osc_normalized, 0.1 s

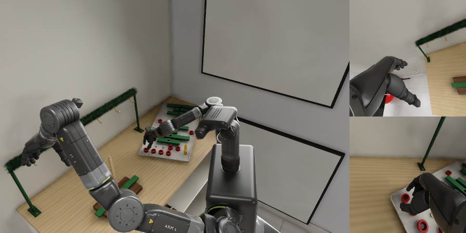R 500 -363 56, 33 26 -91, 62 -79 0, 23, tips 15 20 125, 15 73 125, 7 43 74, -10 41 66, -22 38 59. L 594 202 479, 0 0 -100, -100 0 0, 96, tips 15 12 123, 21 -106 124, 4 -106 125, -13 -107 122, -28 -104 102. Base. Camera 90 654 1031, 18 -79 -58, -98 -21 -2

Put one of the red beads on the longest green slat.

[0.015, -0.022, -0.036, 0.000, 0.000, 0.000, 0.53, 0.000, 0.000, 0.000, 0.000, 0.000, 0.000, 0.000, 0.000, 0.000, 0.000, 0.000, 0.000, 0.000, 0.000, 0.000, 0.000, 0.000, 0.000, 0.000, 0.000, 0.000, -1.00, 0.000, 0.000, 0.000, 0.000, 0.000, 0.000, 0.000, 0.000, 0.000, 0.000, 0.000, 0.000, 0.000, 0.000, 0.000, 0.000, 0.000, 0.000]
